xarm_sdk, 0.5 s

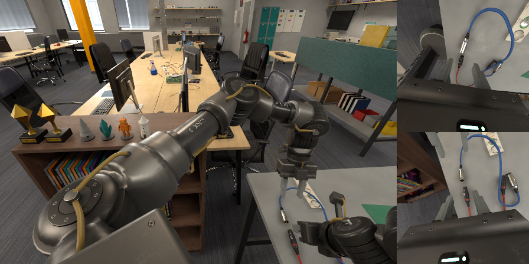R 521 116 121, 37 44 -82, 76 -65 0, 45. L 598 208 126, -20 -24 -95, 76 -65 0, 46. Base. Camera 101 72 642, 49 68 -54, 81 -58 0
right.set_servo_cartesian([520.5, 116.0, 121.2, 180.0, -35.4, 49.8])
right.set_gripper_position(351)
left.set_servo_cartesian([597.9, 208.1, 125.6, 179.8, 17.8, 49.5])
left.set_gripper_position(352)
base.move(0.0, 0.0, 0.0)

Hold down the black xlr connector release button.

right.set_servo_cartesian([520.0, 114.4, 128.0, 180.1, -35.0, 49.8])
left.set_servo_cartesian([599.8, 209.9, 132.2, 179.8, 17.9, 49.6])
base.move(-0.2, 0.0, 0.0)
